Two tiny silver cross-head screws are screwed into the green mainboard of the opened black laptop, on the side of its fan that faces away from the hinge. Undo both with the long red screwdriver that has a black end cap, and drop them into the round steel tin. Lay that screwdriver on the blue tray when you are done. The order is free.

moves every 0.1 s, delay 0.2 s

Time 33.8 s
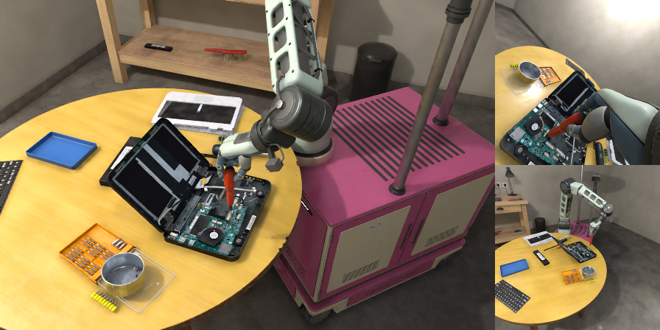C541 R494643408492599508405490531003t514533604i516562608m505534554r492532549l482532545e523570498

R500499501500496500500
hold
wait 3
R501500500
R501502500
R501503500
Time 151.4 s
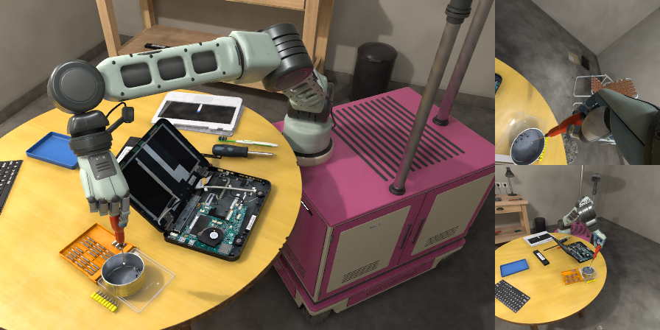C541 R444633374484599500556509417003t514533604i516562608m505534554r492532549l482532545e519600452

hold
hold
R499503502
R496509504
R493515506
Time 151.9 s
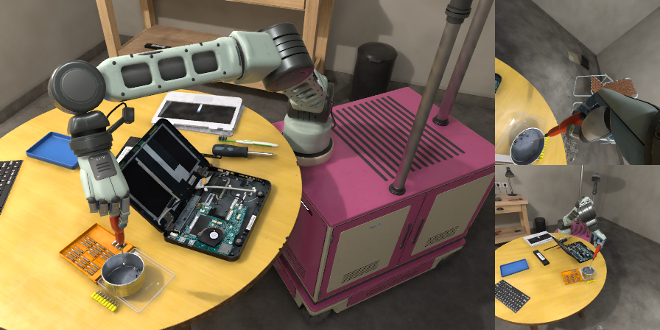C541 R444633374484599500556509417003t514533604i516562608m505534554r492532549l482532545e520600452

R491519508
R489518509
R488515510
R489509510e496507495
R490504509e496508494
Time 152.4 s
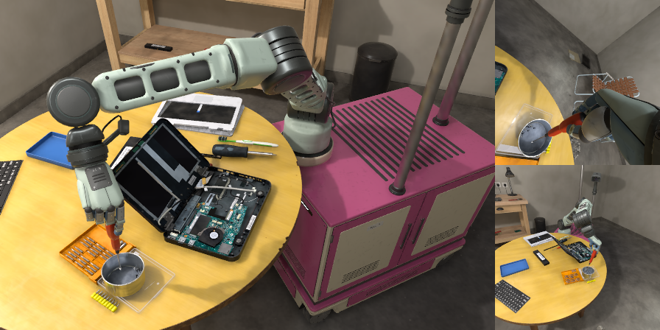C541 R439643377484599500556509417003t514533604i516562608m505534554r492532549l482532545e519601451

R491501508
R491499508
R492499507
R493499506
R494498506
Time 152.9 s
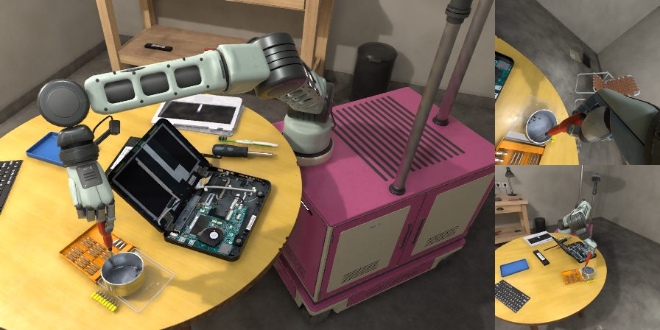C541 R434645381484599500556509417003t514532604i516562608m505534554r492532549l482532545e516604450

R494498506
hold
hold
R505498498
R509498494
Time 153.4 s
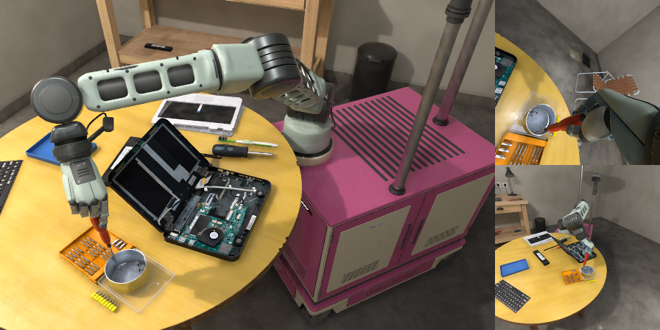C541 R431645383484599500556509417003t514532604i516562608m505534554r492532549l482532545e514604451

R515497490
R519496488
R519489487
R517482488
R513477492
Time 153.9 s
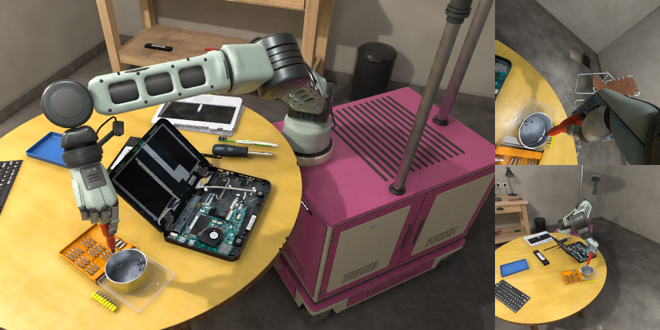C541 R437644378484599500556509417003t514532604i516561608m505534554r492532549l482532545e518603449

R509476496
R505480498
R503486498
R502492499
hold
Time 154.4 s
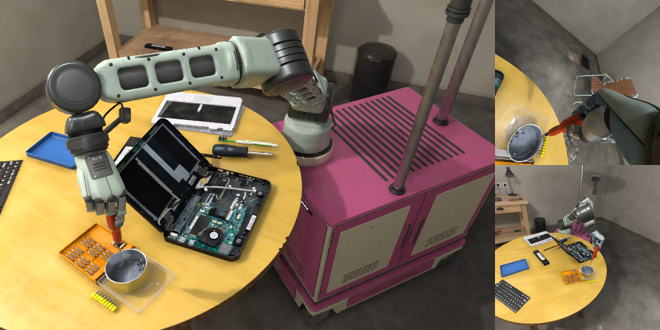C541 R442633375484599500556509417003t514532604i516561608m505534554r492532549l482532545e519602450

hold
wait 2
R502498502500501500500
R504498503500504500500
R506497503500506500500e511490505
R508497504499509500500e514486508
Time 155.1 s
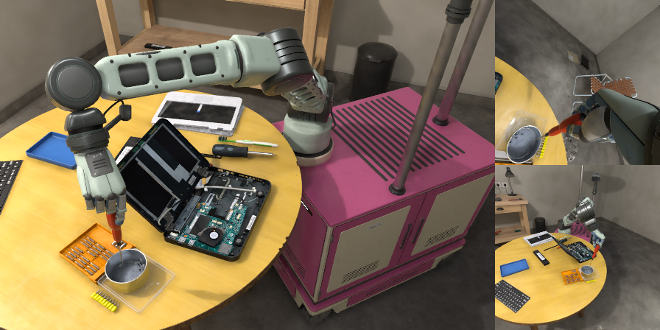C541 R443632375484599500554509417003t514532604i516561608m505534554r492532549l482532545e520602450

R511496506499512499500e520483510
R513496508499515499500e524480512
R516494509499518499500e528477517
R518494511499520499500e530474521
R520495514499522500500e532473526
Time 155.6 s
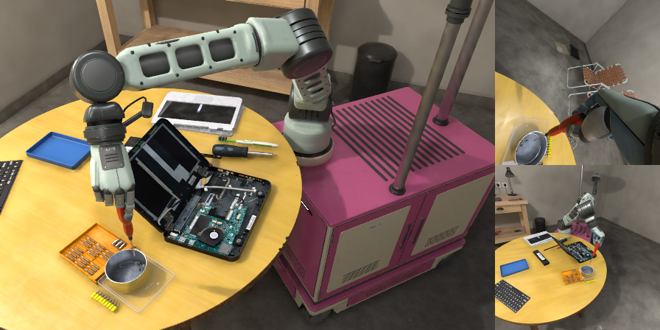C541 R448631378486599502535507407003t514532604i516561608m505534554r492532549l482532545e529594455

R520495517499524500500e532472530
R522495519498527500500e532472535
R522496520498527500500e529474538
R521497520498525500500e524478537
R520498519498524500500e521481535
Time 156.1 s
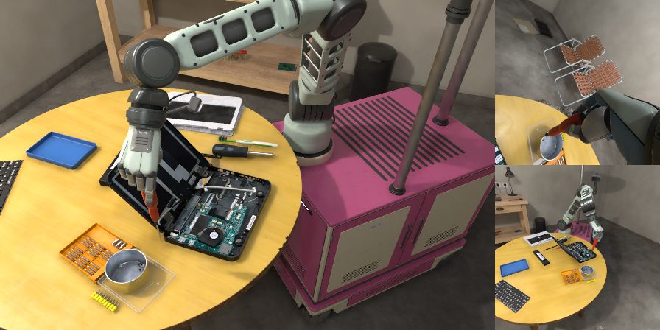C541 R459630386489599505490504401003t514532604i516561608m505534554r492532549l482532545e546579470

R519499518498523500500e518484532
R517500517498521500500e515487529
R516500516498518500500e512490526
R516501515498517501500e510491524
R515502514498516501500e509493522
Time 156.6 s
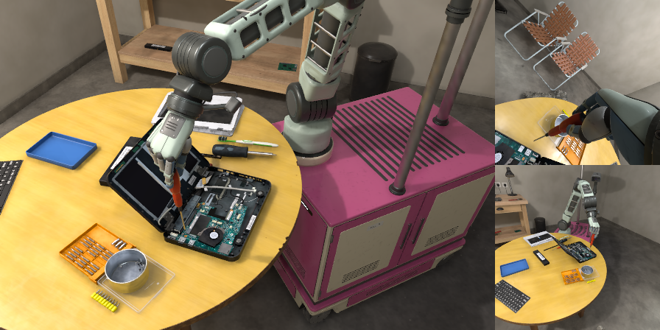C541 R468630395491599506451501413003t514532604i516561608m505534554r492532549l482532545e556569488

R515503512498514501500e507494519
R516504511498512501500e505495518
R516505509499510501500e503495516
R517506507499509501500e501496515
R518507505498507501500e500496514
